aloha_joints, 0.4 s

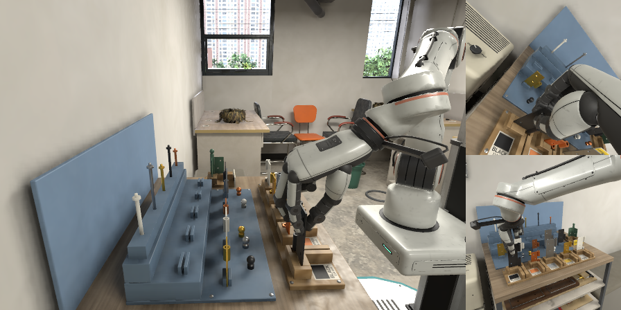R joints -49 4 106 -66 67 52, 521 324 76, 10 -18 -98, 99 -4 11, 0, tips 21 56 176, 34 74 178, 9 75 177, -14 60 80, -31 59 72. Torso joints 350. Base. Camera 675 801 359, -3 -96 -29, -100 4 0
[-0.863, 0.069, 1.842, -1.148, 1.178, 0.911, 0.00, 0.021, 0.056, 0.176, 0.034, 0.074, 0.178, 0.009, 0.075, 0.177, -0.014, 0.060, 0.080, -0.031, 0.059, 0.072, 0.350, 0.000, 0.000, 0.000]

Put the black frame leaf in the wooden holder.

[-0.865, 0.078, 1.858, -1.155, 1.159, 0.939, 0.00, 0.024, 0.077, 0.168, 0.031, 0.063, 0.174, 0.008, 0.066, 0.172, -0.015, 0.061, 0.079, -0.030, 0.059, 0.072, 0.350, 0.000, 0.000, 0.000]
